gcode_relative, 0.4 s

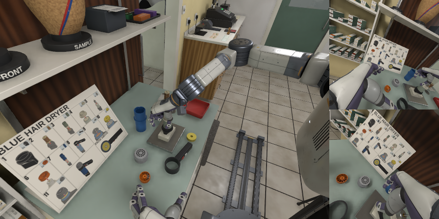R 593 -1 171, 0 0 -100, 97 25 0, 25, tips 15 19 124, 15 75 125, 6 43 75, -10 40 66, -21 39 60. L 449 275 233, 30 -82 -49, -94 -34 0, 96, tips 15 12 123, 21 -106 124, 4 -106 125, -13 -107 122, -28 -104 102. Base. Camera 364 458 688, 32 -70 -64, -90 -44 3

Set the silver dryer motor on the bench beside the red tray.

T1 G91 G1 X3.7 Y-68.1 Z39.7 A-0.2 B0.2 C-10.6 S25.8
